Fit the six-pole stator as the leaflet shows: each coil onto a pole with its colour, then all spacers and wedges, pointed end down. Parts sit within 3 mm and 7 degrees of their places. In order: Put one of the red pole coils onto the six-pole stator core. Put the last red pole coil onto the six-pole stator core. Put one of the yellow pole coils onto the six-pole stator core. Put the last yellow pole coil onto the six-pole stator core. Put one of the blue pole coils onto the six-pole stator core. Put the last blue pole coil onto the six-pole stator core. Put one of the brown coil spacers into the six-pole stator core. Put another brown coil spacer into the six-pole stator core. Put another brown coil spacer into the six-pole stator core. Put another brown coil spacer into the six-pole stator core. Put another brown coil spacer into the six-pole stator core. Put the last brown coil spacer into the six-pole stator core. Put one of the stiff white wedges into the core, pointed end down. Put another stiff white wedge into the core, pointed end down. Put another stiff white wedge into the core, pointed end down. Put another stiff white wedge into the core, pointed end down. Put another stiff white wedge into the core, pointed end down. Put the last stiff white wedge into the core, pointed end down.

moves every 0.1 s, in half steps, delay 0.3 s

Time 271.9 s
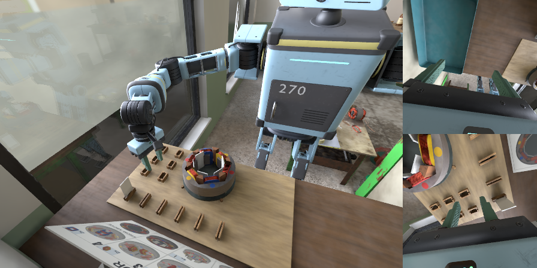C539 R446627359502600499445500416047e463571435 L638569274500600500408500540110e686546325

R437506472499486504500
R447508477499488504500
R463514482
R480520490501496502500
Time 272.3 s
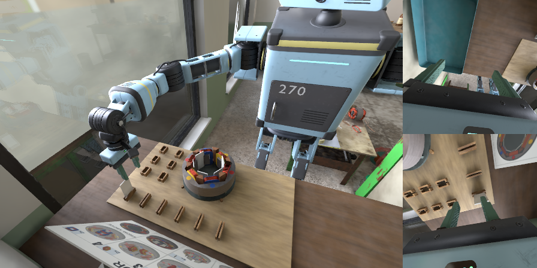C539 R429627352501600499456500410048e468570419 L638569274500600500408500540110e686546325

R492514496
R497506499
hold
hold
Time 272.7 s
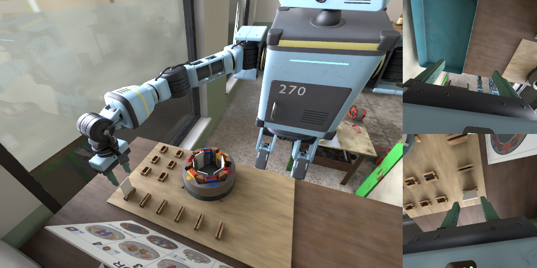C539 R424631350501600500460500408048e473571409 L638569274500600500408500540110e686546325

hold
R500512500
R500524500
R500528500
R500524500
